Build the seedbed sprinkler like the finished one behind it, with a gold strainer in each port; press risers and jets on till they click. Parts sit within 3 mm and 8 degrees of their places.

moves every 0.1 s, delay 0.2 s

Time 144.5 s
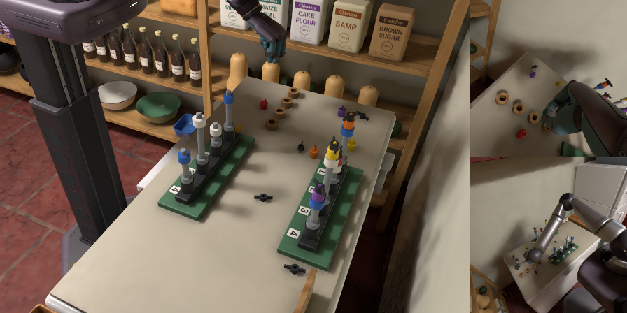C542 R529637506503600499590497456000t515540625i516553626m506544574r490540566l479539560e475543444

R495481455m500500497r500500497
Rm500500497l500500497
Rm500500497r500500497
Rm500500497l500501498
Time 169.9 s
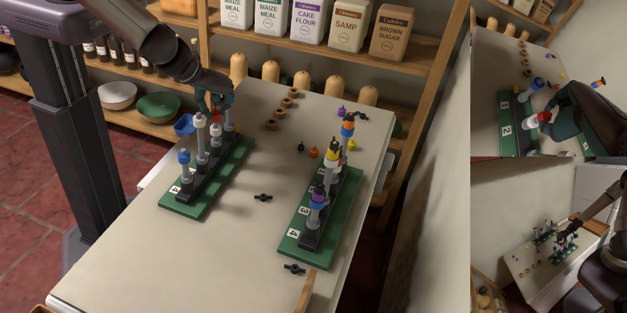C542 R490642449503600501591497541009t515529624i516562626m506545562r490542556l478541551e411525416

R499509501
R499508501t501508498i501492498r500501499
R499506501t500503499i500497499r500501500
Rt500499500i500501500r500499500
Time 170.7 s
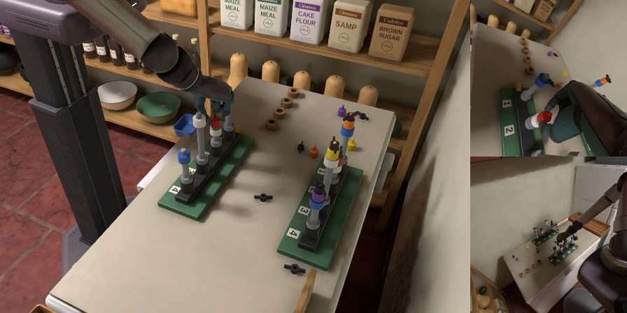C542 R490647449503600501591497541014t515526624i515565626m506545562r490541556l478541551e412528415

Rm500499506r500499506l500499503
R500498501m500500507l501497504
R500491500m500500506l501499505
R500484500t500505500i500494500m500500507r500500505l501499506
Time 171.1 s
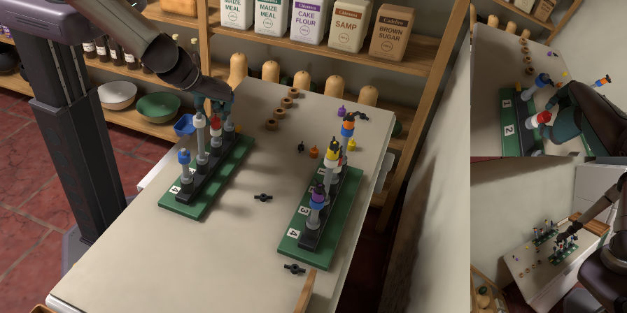C542 R490647449503600501591497541017t515524624i515568626m506544566r490540560l478540553e412528415

R500485500
Ri500494500
Rt500504500i500493500
R499499501t500504500i500494500
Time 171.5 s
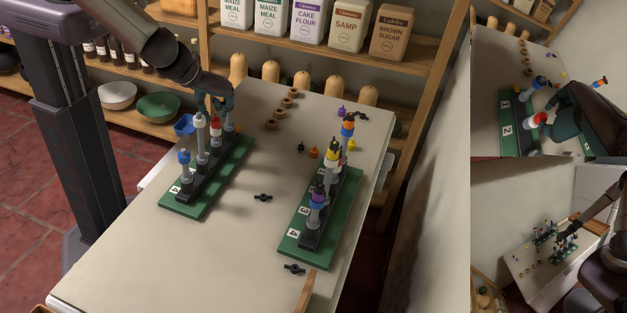C542 R490643449503600501591497541009t515529624i516563626m507544574r490540566l479539560e411525416

Ri501493499
Rt500504500i501493499
Rt500504500i501494500
Rt500504500
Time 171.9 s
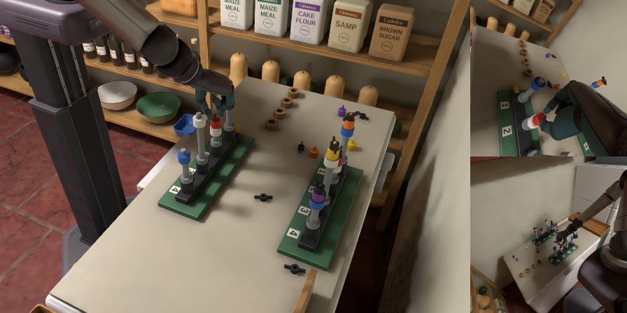C542 R490643449503600501591497541001t515533624i516555625m507544574r490540566l479539560e411524416

Rt500504500i501497500
Rt500503499i500495498m500500499l500500499
Rt500507497i501491496m500500497r500500498l500500498
Rt501510497i502490496r500500497l501500497
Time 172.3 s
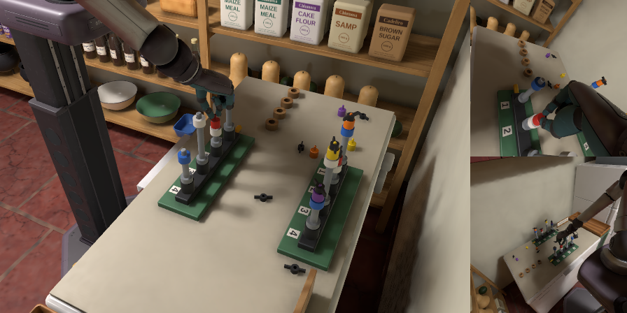C542 R490642449503600501591497541000t515535625i517553626m507544574r490540566l479539560e411524416

R499500501t501510497m500500497
R499501501t501510497m500500497r500500497l501501497
Rt501508498i500492497m500500497r500500497
Rt501505499i500495498m500500497l500500498
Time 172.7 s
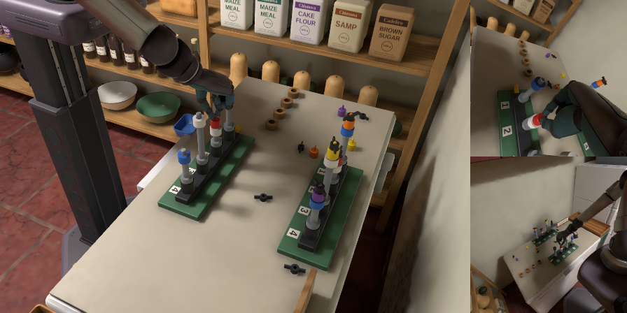C542 R490643449503600501591497541000t515536624i518552625m507544571r490540563l479539557e411525416

Rt501503499i500496499m500500497r500501497l500500498
Rt501504499r500501498l500501499
Ri500495499m500500499
Rt501506499i501494498r500501500l500501500
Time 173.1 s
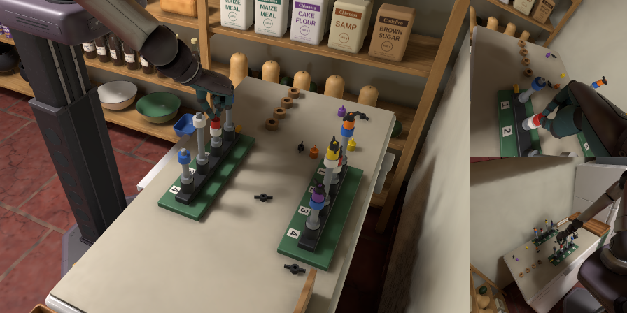C542 R490643449503600501591497541000t515536624i517552626m507544567r490541559l479540554e411525416

R499501500t501507498i501492497m500500499r500501499l500500499
R499503500t502509498i502491497m500501498r500501498l500501498
R499507500t502510497
R499511501i502490497m500501498r499501498
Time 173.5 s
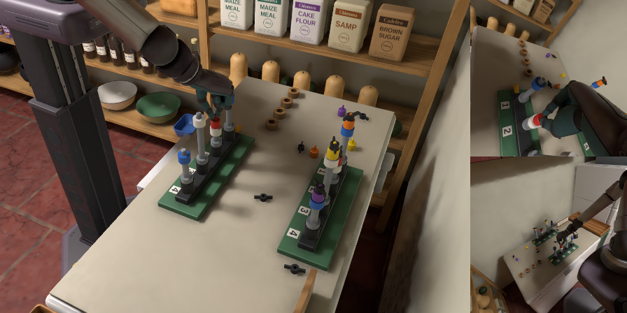C542 R490643449503600501591497541000t515536624i517552626m507544566r490542558l479541553e411525416

R499514501i501490496m500500498l500500499
R500516500t500508498i500492497
R500517499t500506498i500494498m500499500
Rm500500502r500500501l501500501
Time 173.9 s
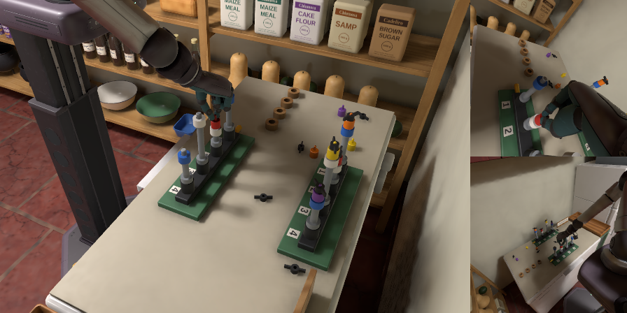C542 R490644450503600501591497541000t515536624i517550625m507545563r490543557l478541551e412526415

R500513498
R500507498
R500501498m500500501r500499501l500499501
R500497498
